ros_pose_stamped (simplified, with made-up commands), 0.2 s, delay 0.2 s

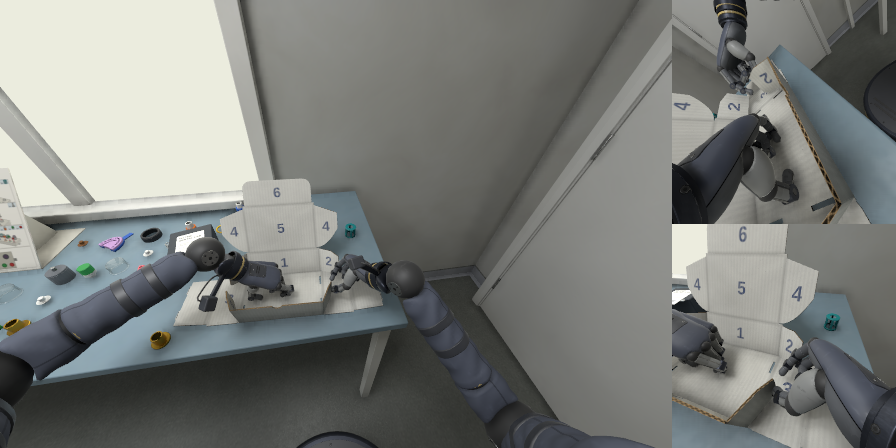R 488 -40 41, 1 60 -80, 100 1 2, 9, tips 16 30 123, 17 63 123, 6 45 64, -10 42 57, -22 41 52. L 485 131 -1, 9 2 -100, -4 100 1, 28, tips 16 -17 107, 16 -77 107, 6 -43 74, -10 -40 66, -22 -39 60. Base. Camera 130 -9 551, 76 -8 -65, -10 -99 0
right_pose: {position: {x: 0.4877, y: -0.0405, z: 0.0407}, orientation: {x: -0.665, y: -0.675, z: -0.232, w: 0.219}}
right_gripper: {position: 0.0089}
right_thumb: {thumb_x: 0.0156, thumb_y: 0.0297, thumb_z: 0.1226}
right_index: {index_x: 0.0172, index_y: 0.0627, index_z: 0.1234}
right_middle: {middle_x: 0.0065, middle_y: 0.0445, middle_z: 0.0642}
right_ring: {ring_x: -0.0099, ring_y: 0.0418, ring_z: 0.0573}
right_little: {little_x: -0.0217, little_y: 0.0414, little_z: 0.0520}
left_pose: {position: {x: 0.4851, y: 0.1308, z: -0.0012}, orientation: {x: -0.021, y: 0.999, z: 0.007, w: 0.045}}
left_gripper: {position: 0.0277}
left_thumb: {thumb_x: 0.0156, thumb_y: -0.0174, thumb_z: 0.1070}
left_index: {index_x: 0.0162, index_y: -0.0768, index_z: 0.1065}
left_middle: {middle_x: 0.0062, middle_y: -0.0435, middle_z: 0.0743}
left_ring: {ring_x: -0.0100, ring_y: -0.0401, ring_z: 0.0662}
left_little: {little_x: -0.0216, little_y: -0.0391, little_z: 0.0599}
base: {forward: 0.0000, left: 0.0000, turn_left: 0.000}

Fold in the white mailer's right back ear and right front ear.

right_pose: {position: {x: 0.4908, y: -0.0389, z: 0.0398}, orientation: {x: -0.671, y: -0.677, z: -0.223, w: 0.205}}
right_gripper: {position: 0.0156}
right_thumb: {thumb_x: 0.0156, thumb_y: 0.0261, thumb_z: 0.1235}
right_index: {index_x: 0.0162, index_y: 0.0679, index_z: 0.1243}
right_middle: {middle_x: 0.0064, middle_y: 0.0450, middle_z: 0.0628}
right_ring: {ring_x: -0.0099, ring_y: 0.0422, ring_z: 0.0565}
right_little: {little_x: -0.0214, little_y: 0.0415, little_z: 0.0513}
left_pose: {position: {x: 0.4838, y: 0.1329, z: -0.0209}, orientation: {x: -0.022, y: 0.999, z: 0.014, w: 0.035}}
left_gripper: {position: 0.0425}
left_thumb: {thumb_x: 0.0187, thumb_y: -0.0099, thumb_z: 0.1071}
left_index: {index_x: 0.0133, index_y: -0.0921, index_z: 0.1115}
left_middle: {middle_x: 0.0055, middle_y: -0.0435, middle_z: 0.0745}
left_ring: {ring_x: -0.0103, ring_y: -0.0402, ring_z: 0.0664}
left_little: {little_x: -0.0212, little_y: -0.0392, little_z: 0.0598}
